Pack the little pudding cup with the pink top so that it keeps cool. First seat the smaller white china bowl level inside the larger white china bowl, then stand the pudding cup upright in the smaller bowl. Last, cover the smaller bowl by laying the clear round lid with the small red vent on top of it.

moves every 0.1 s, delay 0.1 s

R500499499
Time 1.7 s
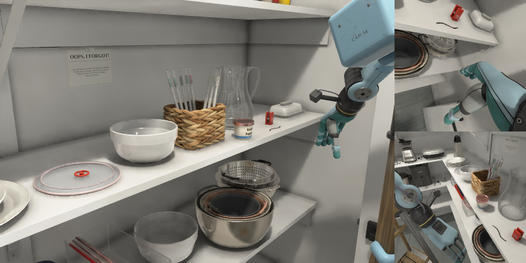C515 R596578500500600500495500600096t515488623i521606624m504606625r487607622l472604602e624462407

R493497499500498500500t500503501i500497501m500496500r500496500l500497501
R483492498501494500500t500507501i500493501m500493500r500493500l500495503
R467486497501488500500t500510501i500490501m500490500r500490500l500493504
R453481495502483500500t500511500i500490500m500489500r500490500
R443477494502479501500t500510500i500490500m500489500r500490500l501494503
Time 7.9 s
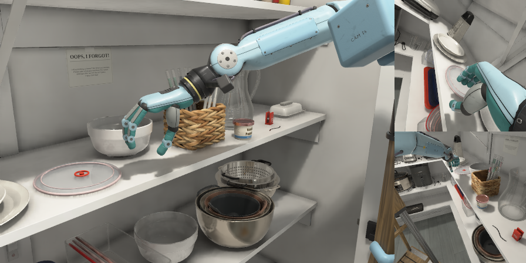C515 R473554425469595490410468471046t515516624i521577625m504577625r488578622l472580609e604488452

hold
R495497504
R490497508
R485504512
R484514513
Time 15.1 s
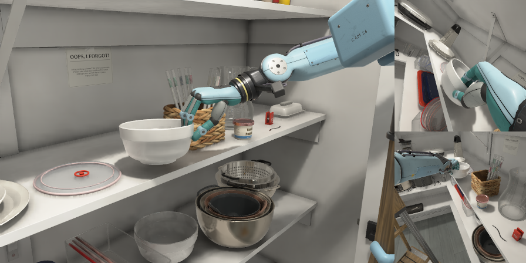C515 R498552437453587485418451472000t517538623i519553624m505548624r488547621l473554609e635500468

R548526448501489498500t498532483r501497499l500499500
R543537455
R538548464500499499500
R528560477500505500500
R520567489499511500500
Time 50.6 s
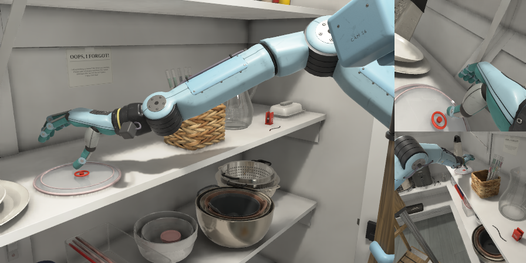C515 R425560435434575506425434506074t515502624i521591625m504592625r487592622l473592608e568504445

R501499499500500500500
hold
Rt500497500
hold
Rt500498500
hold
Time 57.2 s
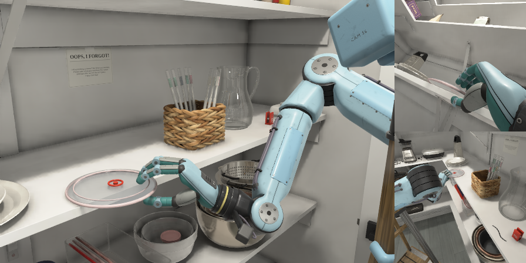C515 R475572411403523502477403501027t515525624i521568625m504567625r488567622l473571609e578525467

Rt500504500i500496500m500495500r500494500l500495500
Rt500504500i500496500m500495500r500494500l500495500
Rt500504500i500496500m500495500r500494500l500495500
Rt500504500i500496500m500495500r500494500l500495500
Rt500504500i500495500m500495500r500499500l500495500
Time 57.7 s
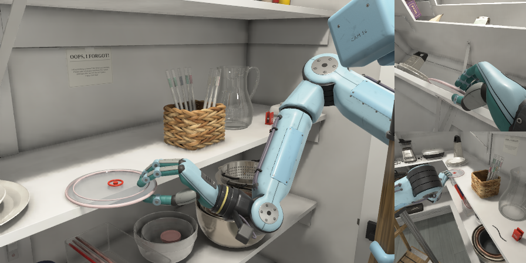C515 R475572411403523502477403501015t515531624i521562625m504560625r487558622l473563609e578525467

Rt500499500i500495500m500495500l500495500
Rt500499500i500495500m500500499r500501499l500495500
R500495499500500502500i500495500l500495500
R500490499500500505500i500495500
R501485499500500507500t500507499i499498499m500497500r500499500l500497500
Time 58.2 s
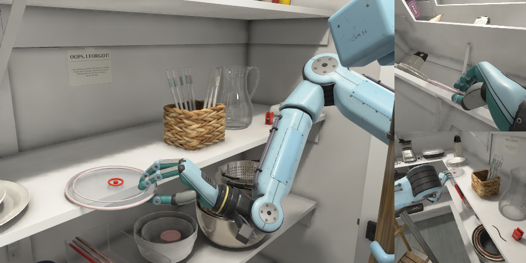C515 R475572411403522502478403501011t515530625i521555626m504557625r487558622l473555609e578525467

R501483499500500508500t501516495i499495497m501495499
R501483499500500508500t502523492i499491495m501493498r500498499
R501484499501500507500i499488495r500497499
R501489499500500505500i499486494m500493497l500498499
hold
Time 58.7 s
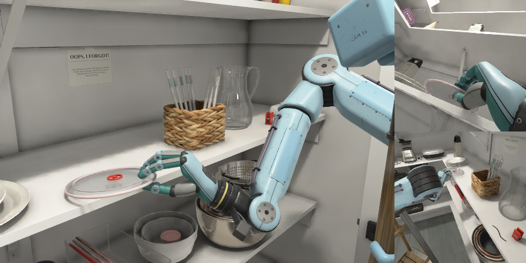C515 R475566411401513502487401501006t516535624i521556626m504555625r487556621l473552610e577525467

R501497500500500502500t500518494
hold
hold
hold
R512499496500496502500
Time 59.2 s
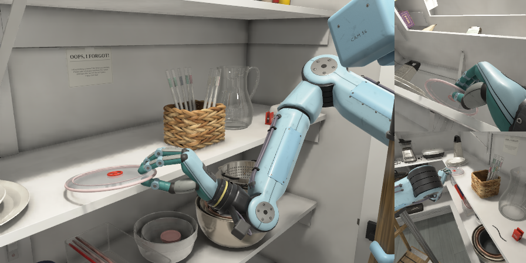C515 R475564411401510502490401500006t516535624i520556626m504555625r487554621l472551609e577525467

R526500492500492504500
R545501487500486507500
R558502483499482509500
R567503482499479511500
R571506483498479511500
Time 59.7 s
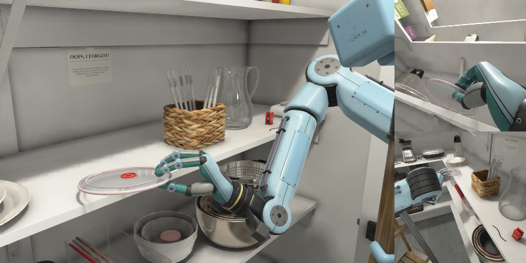C515 R486564408401504490496400499006t516535624i520556626m504555625r487554621l472551609e582526470

R568517493498482510500
R560530506498487507500
R544543523499494503500t499518493l501500500
R529551534500501500500
R515554544501507498500
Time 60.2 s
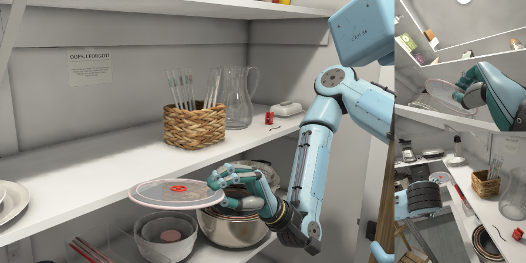C515 R510571406405493470507400502006t516535624i520556626m504555625r487554621l473551609e591533478

R505554549501511497500
R497550553501514496500
R491546556500517496500e527546516
R486542558500518497500e528546515
R484540560500519497500
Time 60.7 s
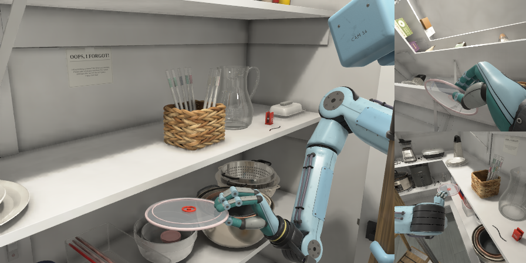C515 R512592426401497483503400500006t516535624i520556626m504555625r487554621l473552609e599548484

R482539560500519497500
R481538559500520497500t498518494
R481538559500520496500
R481537560500520496500
R480536560499519494500
